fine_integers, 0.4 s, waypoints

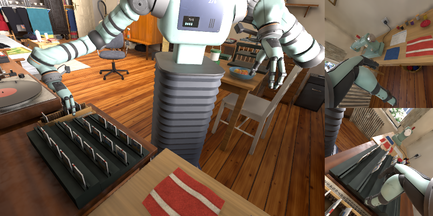R 225 -528 849, 0 -2 -100, 73 68 -1, 40, tips 13 3 105, 13 75 105, 5 36 62. L 389 113 1060, 0 0 -100, -100 0 0, 81, tips 13 10 103, 18 -89 104, 3 -90 105. Base. Camera 807 -256 1217, -84 15 -52, 13 99 7
22487,-52755,84868,12582,28760,-257,3963,1317,325,10467,1278,7454,10541,514,3641,6174,38866,11335,105981,22209,-22199,-33,8060,1272,1034,10331,1782,-8906,10425,346,-8955,10524,0,0,0

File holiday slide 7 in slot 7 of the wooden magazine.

23634,-40604,83383,12481,28833,0,4052,1312,338,10470,1282,7475,10541,514,3684,6253,38877,11339,105971,22210,-22204,-6,8060,1272,1034,10331,1782,-8906,10425,346,-8955,10524,-2,-9,2
